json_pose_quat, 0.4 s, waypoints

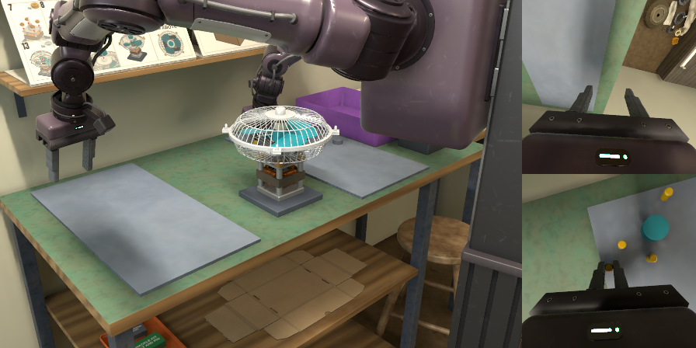R 676 -340 38, 39 -17 -91, -41 -91 0, 15. L 610 337 198, 29 -2 -96, 9 100 0, 60. Base. Camera -218 866 589, 54 -74 -41, -81 -58 -1
{"right": {"position": [0.676, -0.340, 0.038], "rotation": [0.044, 0.955, -0.203, 0.212], "gripper": 0.015}, "left": {"position": [0.610, 0.337, 0.198], "rotation": [0.149, 0.043, 0.988, -0.005], "gripper": 0.060}, "base": [0.000, 0.000, 0.000]}

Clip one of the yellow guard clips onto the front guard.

{"right": {"position": [0.593, -0.288, 0.146], "rotation": [0.062, 0.935, -0.280, 0.207], "gripper": 0.000}, "left": {"position": [0.609, 0.337, 0.198]}}
